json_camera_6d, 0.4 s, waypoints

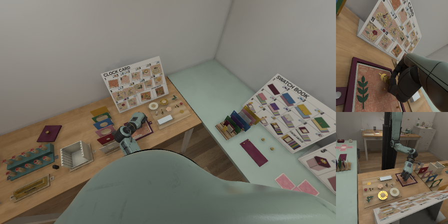R -183 76 932, 25 33 91, 11 -94 31, 0, tips 22 51 127, 25 67 130, 8 53 83, -13 49 73. Base. Camera 832, 0 -56 -83
{"arm": {"position": [-0.183, 0.076, 0.932], "rotation": [-0.962, -0.020, 0.271, 0.108, -0.943, 0.314], "gripper": 0.000, "thumb": [0.022, 0.051, 0.127], "index": [0.025, 0.067, 0.130], "middle": [0.008, 0.053, 0.083], "ring": [-0.013, 0.049, 0.073]}, "base": [0.000, 0.000, 0.000]}

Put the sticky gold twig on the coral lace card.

{"arm": {"position": [-0.181, 0.081, 0.928], "rotation": [-0.899, -0.191, 0.393, 0.319, -0.902, 0.290], "gripper": 0.000, "thumb": [0.022, 0.052, 0.126], "index": [0.024, 0.067, 0.129], "middle": [0.008, 0.053, 0.083], "ring": [-0.013, 0.050, 0.073]}, "base": [0.001, 0.000, 0.000]}
